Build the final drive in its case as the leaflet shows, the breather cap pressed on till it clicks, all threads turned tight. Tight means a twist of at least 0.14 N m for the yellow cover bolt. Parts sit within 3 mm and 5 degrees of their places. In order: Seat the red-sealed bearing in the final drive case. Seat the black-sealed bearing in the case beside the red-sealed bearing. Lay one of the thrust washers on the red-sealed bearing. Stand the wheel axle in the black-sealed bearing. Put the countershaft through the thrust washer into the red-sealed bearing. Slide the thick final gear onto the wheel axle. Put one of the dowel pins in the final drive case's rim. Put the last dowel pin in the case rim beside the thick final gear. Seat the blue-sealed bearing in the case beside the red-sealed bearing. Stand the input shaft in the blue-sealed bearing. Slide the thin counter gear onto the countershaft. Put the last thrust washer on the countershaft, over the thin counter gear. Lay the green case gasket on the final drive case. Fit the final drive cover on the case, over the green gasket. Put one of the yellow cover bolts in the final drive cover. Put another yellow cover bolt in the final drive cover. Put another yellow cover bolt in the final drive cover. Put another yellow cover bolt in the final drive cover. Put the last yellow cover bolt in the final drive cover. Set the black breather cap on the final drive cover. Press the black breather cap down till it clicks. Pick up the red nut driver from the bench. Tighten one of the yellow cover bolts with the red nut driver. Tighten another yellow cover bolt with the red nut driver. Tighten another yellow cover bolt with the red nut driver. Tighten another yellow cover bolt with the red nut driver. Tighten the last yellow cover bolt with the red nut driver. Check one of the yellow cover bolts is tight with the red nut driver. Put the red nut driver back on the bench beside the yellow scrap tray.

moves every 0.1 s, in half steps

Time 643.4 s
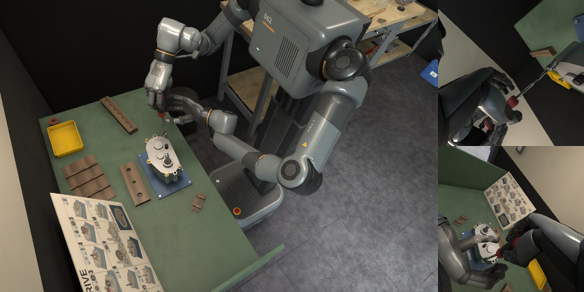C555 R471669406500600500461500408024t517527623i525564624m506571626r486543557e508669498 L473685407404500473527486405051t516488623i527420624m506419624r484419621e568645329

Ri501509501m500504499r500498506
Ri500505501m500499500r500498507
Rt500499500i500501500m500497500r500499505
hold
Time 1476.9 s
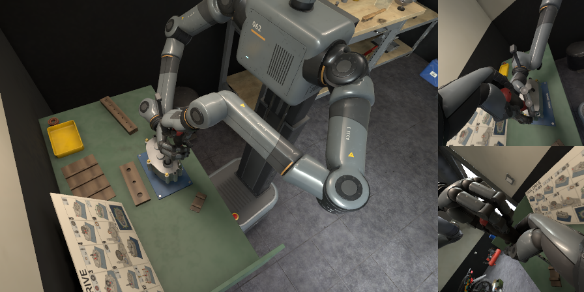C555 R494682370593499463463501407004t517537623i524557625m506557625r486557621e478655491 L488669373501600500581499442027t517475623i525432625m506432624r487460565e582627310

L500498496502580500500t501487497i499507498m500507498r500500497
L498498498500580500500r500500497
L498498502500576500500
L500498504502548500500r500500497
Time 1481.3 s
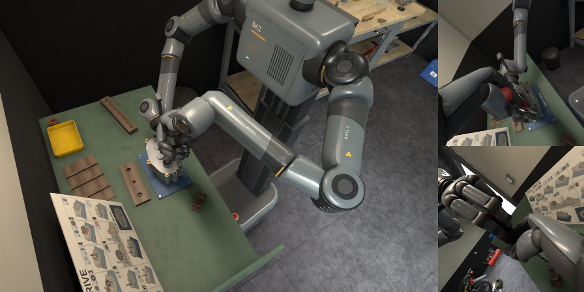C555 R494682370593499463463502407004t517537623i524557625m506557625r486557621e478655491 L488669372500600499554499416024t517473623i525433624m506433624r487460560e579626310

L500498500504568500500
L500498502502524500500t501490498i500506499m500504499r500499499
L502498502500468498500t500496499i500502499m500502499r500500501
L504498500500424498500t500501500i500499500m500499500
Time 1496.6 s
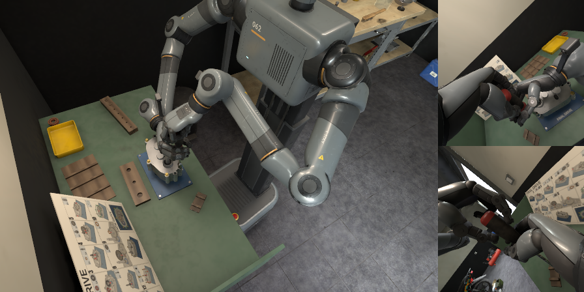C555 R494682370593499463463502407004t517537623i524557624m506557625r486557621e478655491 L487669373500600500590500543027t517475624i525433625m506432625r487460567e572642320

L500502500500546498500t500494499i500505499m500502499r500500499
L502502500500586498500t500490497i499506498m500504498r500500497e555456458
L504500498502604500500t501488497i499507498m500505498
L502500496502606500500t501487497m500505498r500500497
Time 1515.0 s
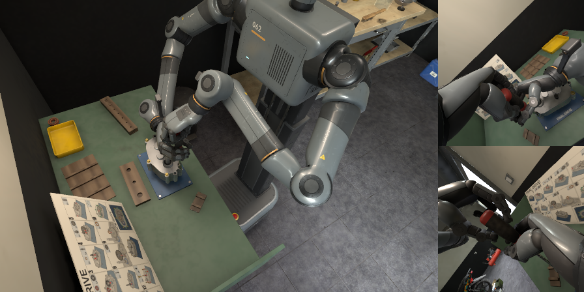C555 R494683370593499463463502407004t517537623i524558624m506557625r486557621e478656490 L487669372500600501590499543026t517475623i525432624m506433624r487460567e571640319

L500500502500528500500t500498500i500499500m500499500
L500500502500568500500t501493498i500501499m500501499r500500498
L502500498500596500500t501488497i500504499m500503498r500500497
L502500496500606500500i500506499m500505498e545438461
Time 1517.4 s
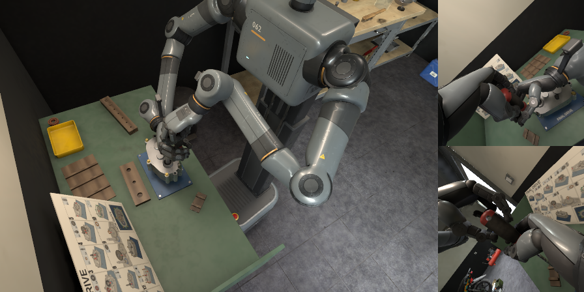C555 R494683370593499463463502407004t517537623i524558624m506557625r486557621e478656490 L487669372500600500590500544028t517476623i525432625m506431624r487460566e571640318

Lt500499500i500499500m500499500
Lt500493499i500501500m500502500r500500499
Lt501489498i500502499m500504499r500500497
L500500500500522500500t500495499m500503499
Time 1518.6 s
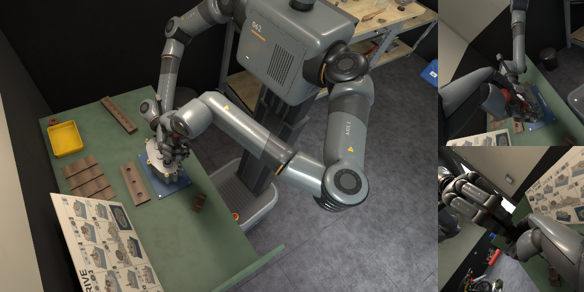C555 R494683370593499463463502407004t517537623i524558624m506557625r486557621e478656490 L487670372501600499552499414027t517474623i525432624m506430624r487460561e577621309

L500498502504554500500t500503500i500498500m500498500
L500498502502506498500t500503500i500497500m500498500
L500498500500454500500t500503500i500497500m500497500
L502500500500418500500t500503500r500500501
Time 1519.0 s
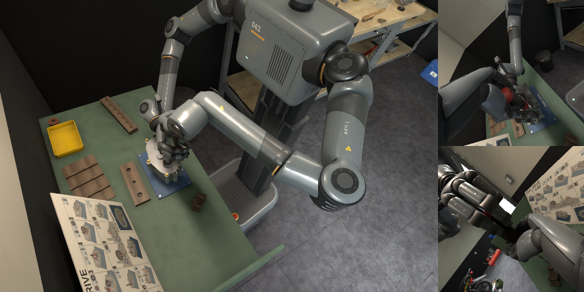C555 R493683370593498463463502407004t517537623i524558624m506557625r486557621e478656490 L487670372501600500559499419033t517478623i526429624m506428624r487459562e576620309

L506500502500404500500i500498500m500498500r500500502e546540499
L502500502500398500500r500500503
L498500504500394502500t500501500r500500503
L496500502498392502500i500499500r500500503
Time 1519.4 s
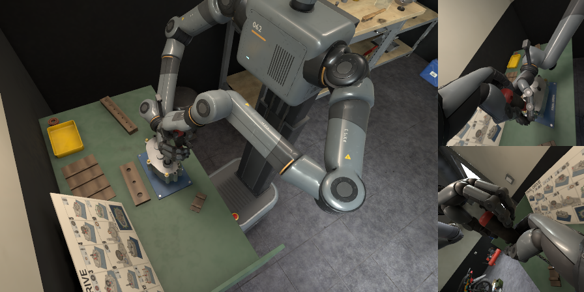C555 R494683370593499463463502407004t517537623i524558624m506557625r486557621e478656490 L487670372501600500599499483036t517480623i526427624m506426624r487459565e582630311

L498500502498390502500
L498498502498392502500t500499500i500500501m500501500
L500498502498428502500t500496500i500504500m500504500
hold
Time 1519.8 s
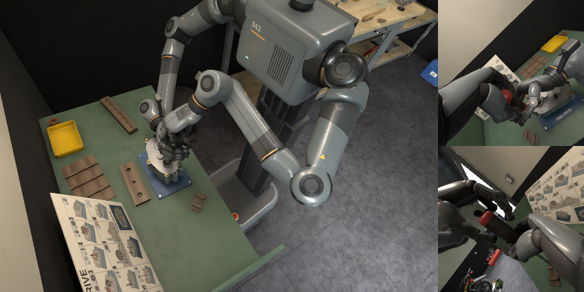C555 R493683370593499463463501407004t517537623i524558624m506557625r486557621e478656490 L487669373500600500590499544033t517478623i526428625m506429624r487459566e572640319

Lt500496501i499506500m500504501
L502500498500502500500m500504500
L500500498500504500500t500497500i500504500m500505500
L500500500500506500500t500499500i500501500m500501500
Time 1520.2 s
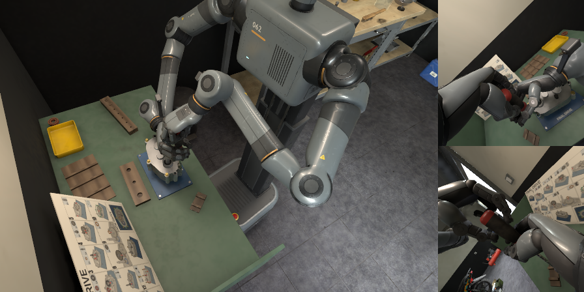C555 R494683370593499463463502407004t517537623i524558624m506557625r486557621e478656490 L487669372500600500591500542026t517476624i525433625m506433625r487459566e571640319

L500500502500538500500t500494498i500502499m500501499r500500499
L500500502500580500500t500490498i500504499m500503499r500500497
L502500498500602500500t501487497i500506498m500505498
L502500496502606500500i499507498r500500497
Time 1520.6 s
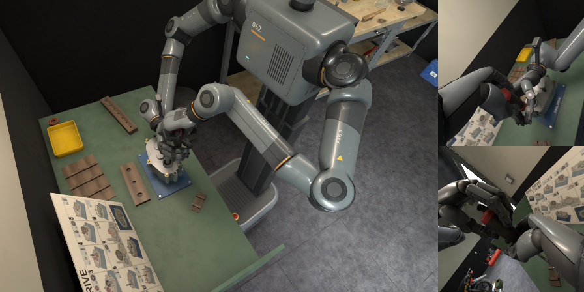C555 R494683370593499463463502407004t517537623i524558624m506557625r486557621e478656490 L487670373501600499599499485023t518473623i525433624m506433624r487459564e580634313

L502500498502604500500i499508498m500506498r500500497
L500500500502604500500t500490498i499507499
L496500500502602498500t500495499i500503500m500502500r500500499
L496498498502600498500t499500500i500499500m500499500r500500502
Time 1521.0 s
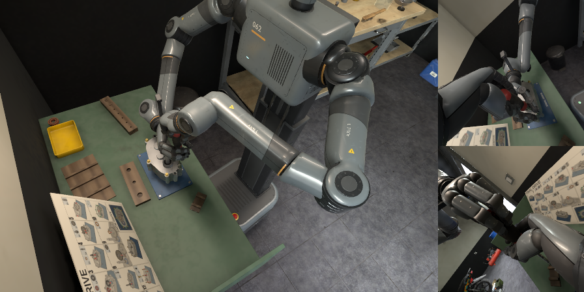C555 R494683370593499463463501407004t517537623i524558624m506557625r486557621e478656490 L487670372501600499560498420024t519474623i525433625m506434624r487459561e579622309

L500498500504576500500t499501500i500498500m500498500
L500498502504538500500t498502500i500497500m500498500
L502500500500486500500t499503500i500497500m500498500
L502500500498436500500t499504500i500496500m500496500
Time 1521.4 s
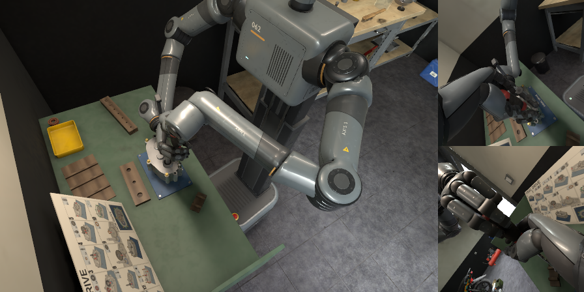C555 R493683370593498463463502407004t517537623i524558624m506557625r486557621e478656490 L487670372501600499551499414029t518476624i526430625m506431624r487459563e575621310

L504500502500410500500t499505500i500496500m500495500r500500502e546524495
L504500502500402500500e540552507
L500500502500396500500i500498500r500500502
L498500502500392502500r500500502
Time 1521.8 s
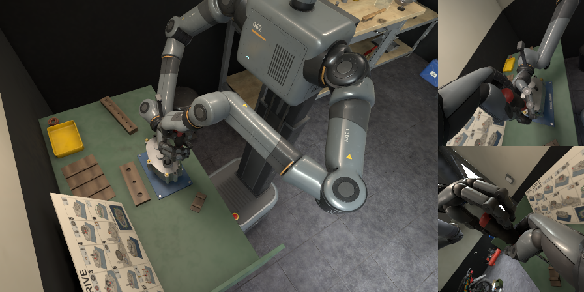C555 R494683370593499463463502407004t517537623i524558624m506557625r486557621e478655490 L487670372502600500596498472037t517480624i526427625m506426624r487459565e582629311

L498500504500392502500
L498498504498390502500
L498498502498404502500t500495500i500504500m500504500e435536537
L500500502498446502500i500505500m500505500
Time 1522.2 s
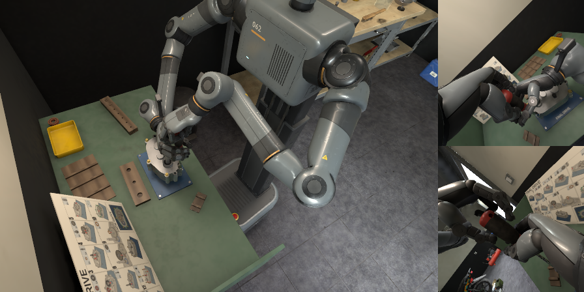C555 R494683370593499463463502407004t517537623i524558624m506557625r486557621e478656490 L487670373500600501591499542034t517478624i526428625m506428624r487459567e573640318

L500500500t500495500i500505500
L500500498498500500500t500496500i500505500m500505500
L502500498500504500500t500499500i500501500m500501500
L502500500500504500500t500496499i500501499m500502499r500500499
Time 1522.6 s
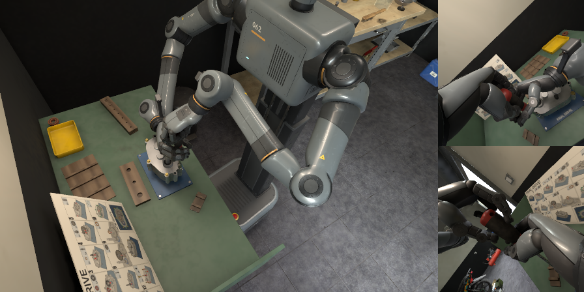C555 R494683370593499463463502407004t517537623i524558624m506557625r486557621e478656490 L487670372500600501590500543028t517476624i525432625m506431625r487459567e571640319

L500500500500518500500t500491498i500503499m500503499r500500497
L498500500500556498500
L500500500500590498500t500491498i500504499m500504498r500500497e553450460
L502500498500604500500t499491498m500505498r500500497
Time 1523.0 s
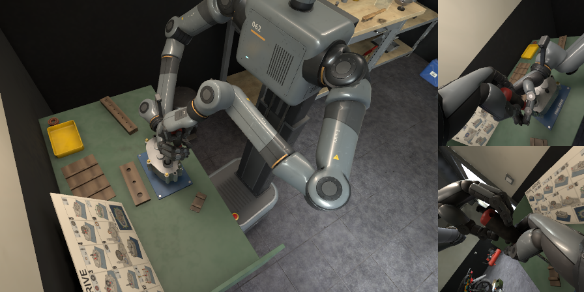C555 R493683370593499463463501407004t517537623i524558624m506557625r486557621e478656490 L487670373502600499600498497026t520474623i525432624m506432624r487459563e578635314

L502500498502606502500t498490497i500505499
L500498500504606500500t497489497r500500497
L498498500502604500500t497493499i500502500m500504499
L496500498502602500500t500499500i500501500m500499500r500500501
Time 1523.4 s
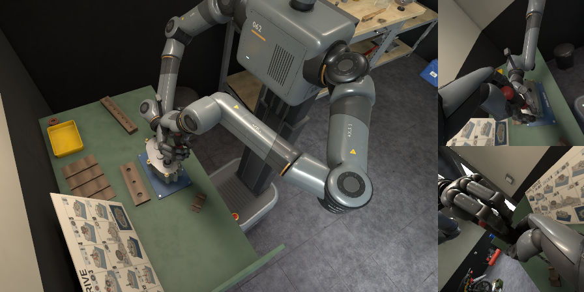C555 R494683370593499463463502407004t517536623i524558624m506557625r486557621e478656490 L487670372500600499569499428023t518472623i526431625m506434623r487459560e580622309

L498498500502594500500t501502500i500501499m500497500
L502498502504562500500t502503500i500500499m500496500
L502498502502518498500t501503500i500500499m500496500
L502500502500464498500t500502500i500498500m500496501
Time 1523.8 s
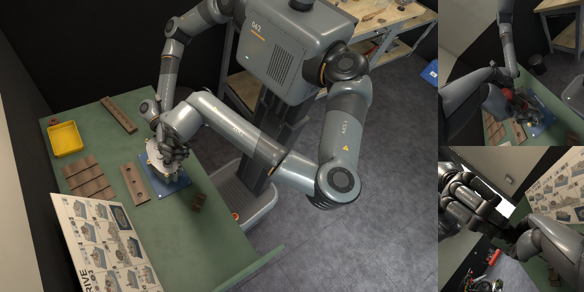C555 R493683370593498463463502407004t517537623i524558624m506557625r486557621e478656490 L487670372501600500544500410030t520477623i526431624m506429624r487459562e574620310

L502500500500424500500t500503500i500497500
L504500502500406500500t499503500r500500501e546538499
L502500504500398500500t498503500m500499500r500500503e533566511
L500500504500394502500i500498501
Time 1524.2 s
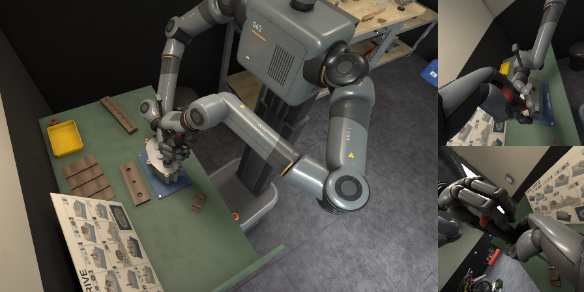C555 R494683370593499463463502407004t517537623i524558624m506557625r486557621e478656490 L488670372502600500592499460036t519480623i526428624m506427624r487459564e582627310

L498500502498392502500t498501500m500499500r500500503
L498500502498390502500
L498500502498390502500r500500502
L500498502498418502500t499495500i499505500m500505500
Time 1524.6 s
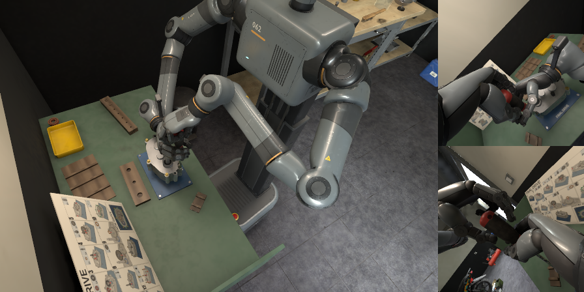C555 R494683370593499463463502407004t517537623i524558624m506557625r486557621e478656490 L487670373501600501593499537037t517480623i526426625m506426624r487459566e575639317

hold
Li499506500
L500500498500500500500t500497500i500505500m500505500
Lt501498500i500502500m500501500
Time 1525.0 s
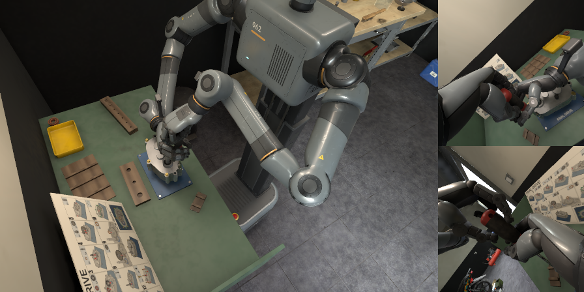C555 R494683370593499463463502407004t517537623i524558624m506557625r486557621e478656490 L487670372500600500590500544029t516477624i525432625m506432625r487459567e571642319

Lt501493499i500503499m500502499r500500498
Lt501487497i500505498m500503498r500500497
Lt501487497i500506498m500504498
L502500500t501487497i499508498m500506498r500500497
